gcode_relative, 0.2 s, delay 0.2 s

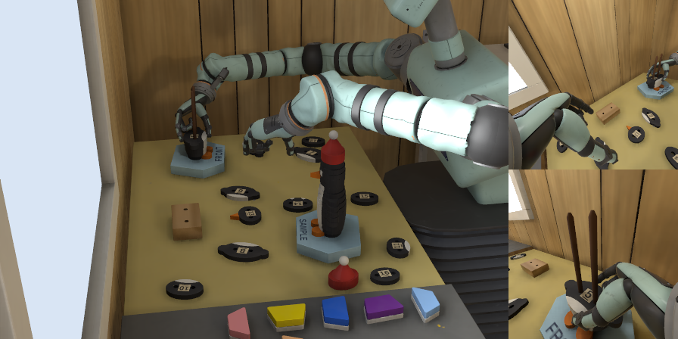R 665 -217 76, -19 71 -67, 96 26 0, 37, tips 13 6 105, 13 74 106, 5 38 53. L 521 200 222, -6 -50 -86, -99 12 0, 47, tips 13 1 105, 13 -80 106, 5 -37 62. Base. Camera 625 1424 805, -6 -89 -45, -100 8 -2

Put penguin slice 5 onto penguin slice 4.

T1 G91 G1 X1.1 Y-4.1 Z3.3 A0.0 B0.0 C0.0 S42.3
T1 M100 (thumb) 0.1 -2.0 -0.1
T1 M100 (index) 0.0 1.9 -0.1
T2 G91 G1 X0.0 Y0.0 Z0.0 A0.0 B0.0 C0.0 S46.6
